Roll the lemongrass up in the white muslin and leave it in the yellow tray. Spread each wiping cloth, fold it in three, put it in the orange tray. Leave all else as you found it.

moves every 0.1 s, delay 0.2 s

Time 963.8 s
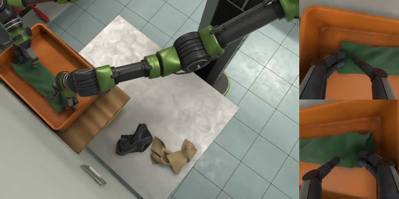C573 R380734363493592461422519559046t500468645i512531647m488530647e453690422 L417734322462590478430488570017t500517646i512484646m488483647e534688349

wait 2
R502500500 L502499500
R502497500m500507501 L502497501m500497501
R503494500 L501493501
R504489500 L501489501
R506483499499502505500 L503483502499499499500m500502500
R510477499498503511500m500497499 L505477503498497497500m500503499
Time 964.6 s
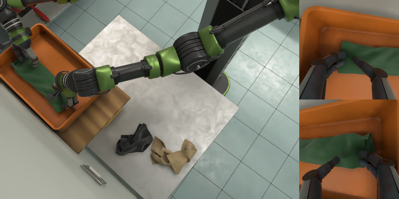C573 R380733363493592461422519559048t500468645i512531647m488535647e453690422 L417734323462590478430488570018t500517646i512484646m488480648e534687349

R515473500498504514500m500495499 L508473506497497495500m500503499
R518469501498504515500m500495499 L509470508496497494500m500502499
R519468502498504513500 L510469509496497495500
R519470502498504512500 L510470508497497495500
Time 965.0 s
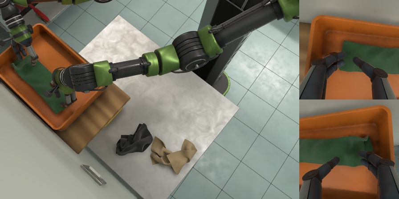C573 R383725363481590460422511562047t500468645i512531647m488533647e461700423 L418726324466591474427492568017t500517646i512484646m488483647e533687351

R516476502499504509500 L509476506498498496500
R512482501499502507500 L507482505498498497500
R507489500 L505490503
hold
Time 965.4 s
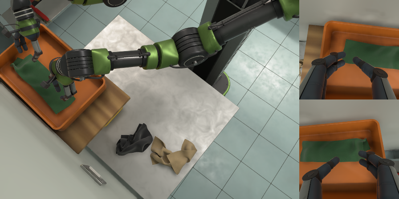C573 R388716363467586460425502566046t500468645i512531647m488532646e467706424 L421717326472591470425499566017t500517646i512484646m488483647e532686352

R503498500 L503498501500500500500
L502499500
hold
hold
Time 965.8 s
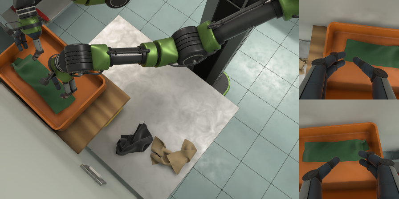C573 R389714363465585460425500566046t500468645i512531647m488532646e468706424 L422715327473591469425500566017t500517646i512484646m488483647e532686353

R511498497t500504500i500494499m500495500 L513498499501500499500t500508500i500492500m500492500
R521497493 L525497497502500499500
R536497487499501501500t500504500i500495500m500495500 L542496495503500498500
R547496484498500502500t500504500i500496500m500495500 L555496492504500497500
R555497484498500502500t500500501i500501500m500500501 L563496491504500496500m500499500
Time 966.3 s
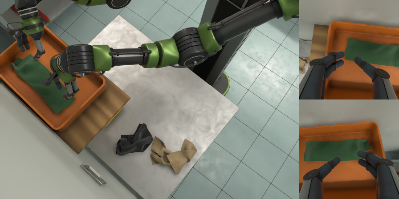C573 R392714362465585460425500566039t500471645i512526646m488528646e471709423 L426715326474592471425500566029t500524646i512478646m488477647e536691352

R557497487497500502500t500507499i500495499m500495499 L566496489505500495500
R558498490497500502500t500503500i500499500m500498500 L565498489505500495500
R558499492t500507498i500495499m500494499 L564499488505500495500
R559501495498499501500t500499500i500501500m500501500 L564502487505500495500
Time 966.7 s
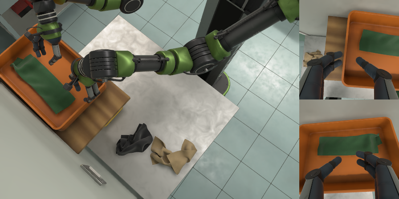C573 R411713356463583458425500566031t500476645i512523646m488524646e484717424 L447714322478594475425499566032t500525646i512476646m488476647e547702350

R560502498498497501500i500501501m500500501 L564504486504499496500
R561504502498496501500 L563510485504499496500
R562506506498495501500t500499501 L562515484504499496500
R562510510499494501500 L560522484504499496500
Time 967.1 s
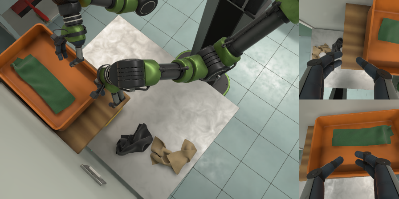C573 R431714354462581455424500565030t500476645i512523646m488523647e498723427 L468715318482596480425499566032t500525646i512476646m488476647e558711348

R562513513499494501500 L558526484504499496500
R561517514499494501500 L555530484504499496500
R559519514498494500500 L553533484504499497500
R556523514497492499500 L551536485504499497500
